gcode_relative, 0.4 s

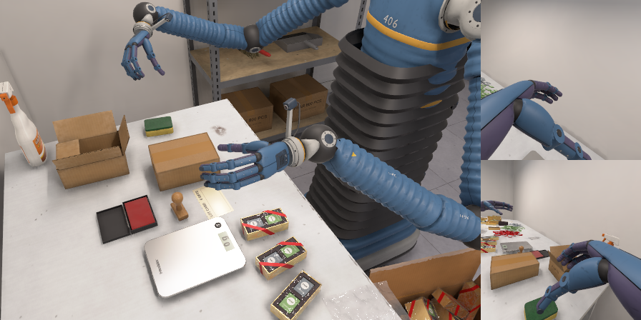R 784 -312 947, -10 66 -74, 80 50 34, 86, tips 15 -9 141, 23 92 142, 6 92 142, -10 93 137. L 784 275 1042, 84 -51 -17, -53 -77 -34, 116, tips 15 27 139, 23 -111 142, 6 -111 142, -11 -111 137. Camera 975 822 1555, -31 -68 -67, -91 41 0

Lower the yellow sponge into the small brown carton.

T1 G91 G1 X5.8 Y15.8 Z-28.6 A-8.6 B-6.5 C13.0 S86.1
T2 G91 G1 X0.0 Y-0.1 Z0.0
